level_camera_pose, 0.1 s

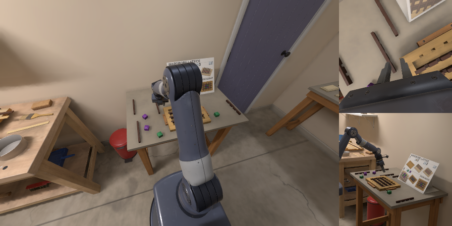R -61 581 627, 0 93 37, 100 -1 3, 28. Base. Camera 653, 0 73 68, 100 0 0
R485645407500593537600499503028 B500500500

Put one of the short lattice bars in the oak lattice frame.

R479646409494593536598500518028
